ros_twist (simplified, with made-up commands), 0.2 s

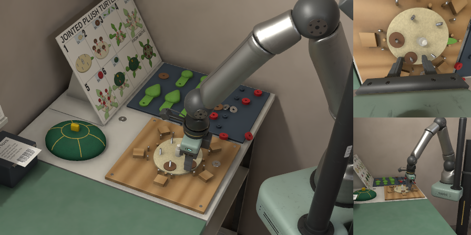R 266 341 30, 17 -6 -98, 76 -62 17, 48. Base. Camera -821 904 1104, 72 -34 -61, -38 -92 6

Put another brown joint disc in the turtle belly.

twist: {linear: {x: 0.028, y: -0.032, z: 0.146}, angular: {x: 0.04, y: 0.06, z: -0.04}}
gripper: {position: 0.048}
cmd_vel: {linear: {x: 0.000, y: 0.000}, angular: {z: 0.00}}
